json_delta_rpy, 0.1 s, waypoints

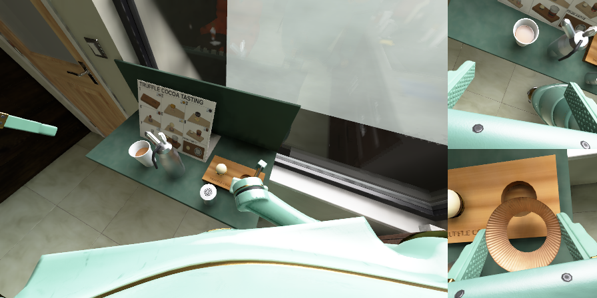R 297 -119 110, 43 -17 -89, -38 -92 -1, 81. L 367 395 427, 42 -16 -90, -35 -94 0, 110. Base. Head -6 55. Camera 97 -7 661, 57 -6 -82, -10 -99 0

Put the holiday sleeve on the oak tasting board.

{"right": {"position": {"x": 29.2, "y": -9.8, "z": -0.9}, "rotation": {"roll": -0.3, "pitch": -0.1, "yaw": 0.4}, "grip": 0.70}, "left": {"position": {"x": -0.8, "y": -0.1, "z": -0.6}, "rotation": {"roll": -0.3, "pitch": -0.2, "yaw": 0.0}}, "base": {"forward": 0.1, "left": -0.1, "turn_left": 0.0}, "head": {"pan": 0.3, "tilt": -0.2}}
